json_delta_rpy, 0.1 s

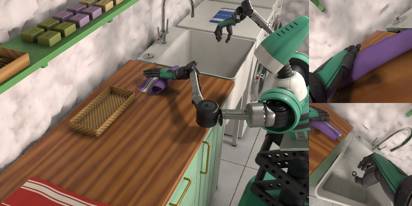R 519 -271 155, 1 0 -100, 100 -2 1, 28, tips 15 25 124, 21 68 125, 4 69 125, -12 68 122, -28 71 109. L 736 60 -9, 43 -1 -90, -90 -2 -43, 30, tips 55 -104 75, 27 -143 97, 5 -154 101, -17 -144 98, -40 -123 85. Base. Camera -59 1729 1070, 37 -75 -54, -89 -45 0

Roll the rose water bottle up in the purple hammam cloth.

{"left": {"position": {"x": 11.4, "y": -0.2, "z": 0.5}, "grip": 0.33}}
